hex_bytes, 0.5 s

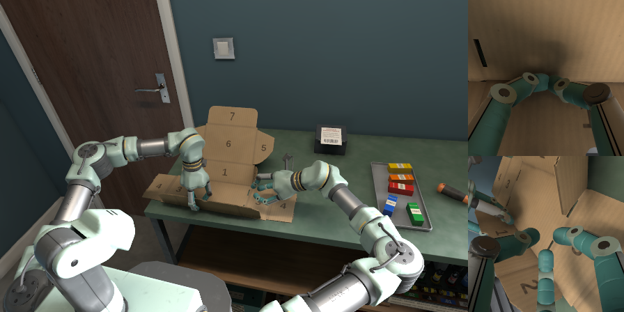R 19 694 712, -76 52 39, 49 85 -19, 18, tips 0 -16 147, 15 9 147, -16 9 147. L -187 742 706, -3 99 -15, 96 7 25, 3, tips 0 9 146, 6 1 147, -11 -7 146. Base. Camera 1580, -5 61 79, 100 9 0

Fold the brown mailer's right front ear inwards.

7168D971C8927963ABE4380080780A8017FE80C80B7FE80B800800800800800800FFF800800800800800800800800800800800800
